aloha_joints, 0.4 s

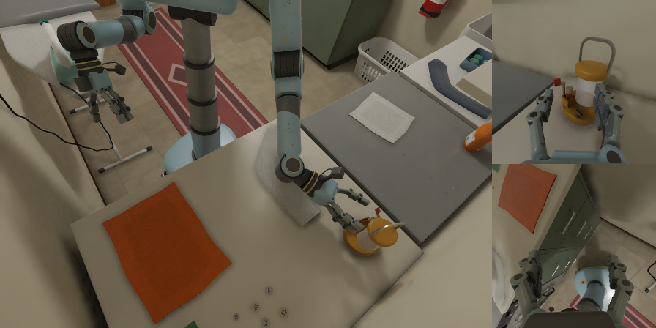R joints -9 -6 126 13 -88 13, 422 -152 981, 46 30 -84, -13 -91 -40, 104. L joints 20 15 56 -72 -60 -78, 561 596 960, 35 92 -16, 94 -35 2, 70. Torso joints 600. Camera 872 282 1602, -53 -2 -85, -17 98 8
[0.354, 0.266, 0.983, -1.265, -1.042, -1.368, 0.67, -0.152, -0.109, 2.199, 0.222, -1.540, 0.231, 1.00, 0.600]

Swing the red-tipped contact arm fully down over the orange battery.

[0.370, 0.277, 1.009, -1.171, -1.020, -1.460, 0.92, -0.152, -0.108, 2.199, 0.223, -1.540, 0.231, 1.00, 0.600]
